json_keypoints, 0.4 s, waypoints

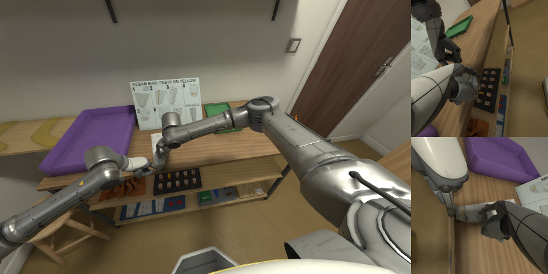R 601 54 31, -20 -22 -96, 63 71 -29, 0, tips 27 86 102, 31 118 131, 6 44 70, -11 40 64. L 512 177 20, -8 11 -99, -61 78 14, 0, tips 27 -84 102, 31 -118 131, 5 -43 69, -10 -41 64. Base. Head -14 44. Camera 132 -19 604, 70 -17 -70, -24 -97 0
{"right": {"points": [624.3, 80.4, 146.0, 594.3, 47.0, 34.2, 607.0, 61.3, 28.4], "thumb": [27.3, 85.8, 101.6], "index": [31.1, 118.3, 131.0], "middle": [5.6, 43.6, 70.4], "ring": [-10.8, 40.2, 63.9]}, "left": {"points": [522.1, 164.1, 139.3, 506.1, 185.0, 21.8, 518.3, 169.5, 19.0], "thumb": [27.1, -84.4, 101.9], "index": [31.1, -118.2, 131.3], "middle": [5.5, -43.2, 69.2], "ring": [-10.3, -40.8, 63.6]}, "base": [0.0, 0.0, 0.000], "head": [-0.239, 0.770]}

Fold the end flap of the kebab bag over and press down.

{"right": {"points": [625.3, 82.7, 134.4, 592.2, 44.9, 24.9, 604.8, 58.9, 18.1], "thumb": [27.0, 85.9, 102.3], "index": [32.0, 120.1, 130.5], "middle": [5.5, 43.0, 69.7], "ring": [-10.8, 40.3, 63.8]}, "left": {"points": [532.1, 164.1, 148.3, 516.1, 184.9, 30.8, 528.4, 169.4, 28.0], "thumb": [27.0, -84.6, 102.6], "index": [31.2, -118.3, 131.2], "middle": [5.7, -43.4, 68.7], "ring": [-10.4, -40.4, 63.9]}, "base": [-0.5, -0.4, 0.000], "head": [-0.235, 0.770]}
